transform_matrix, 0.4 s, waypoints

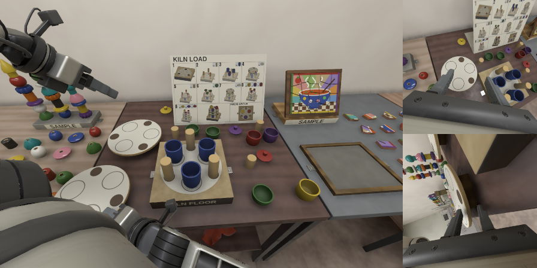R 126 317 40, -7 90 -42, 3 -42 -91, 34. L 302 468 276, 64 3 -77, 5 -100 0, 71. Base. Head 32 43. Camera 111 44 473, 63 39 -68, 53 -85 0
right matrix: 0.997 0.031 -0.067 0.126 0.074 -0.423 0.903 0.317 -0.001 -0.906 -0.424 0.040; gripper: 0.034
left matrix: 0.765 0.049 0.642 0.302 0.036 -0.999 0.033 0.468 0.643 -0.002 -0.766 0.276; gripper: 0.071
base: 0.000 0.000 0.000
head: 0.555 0.742

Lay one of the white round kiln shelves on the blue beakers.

right matrix: 0.997 0.030 -0.067 0.125 0.073 -0.423 0.903 0.330 -0.001 -0.905 -0.425 0.040
left matrix: 0.765 0.048 0.642 0.302 0.036 -0.999 0.032 0.468 0.643 -0.002 -0.766 0.276
head: 0.556 0.739
